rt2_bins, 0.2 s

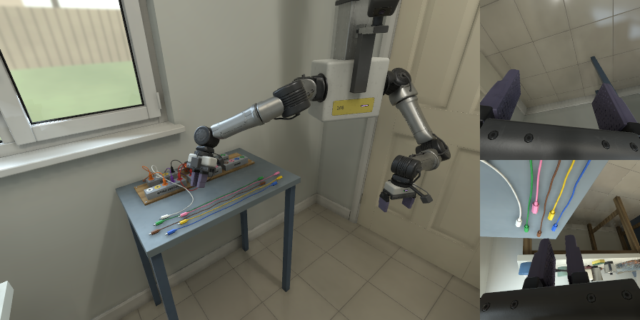R 363 -752 925, 42 -30 -86, 59 81 0, 17. L 449 8 766, 0 0 -100, 0 -100 0, 94. Base. Camera 1133 -692 1371, -90 12 -43, 15 99 -5

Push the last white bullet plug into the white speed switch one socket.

0 131 106 121 108 104 87 209 128 128 128 128 128 128 0 128 128 128
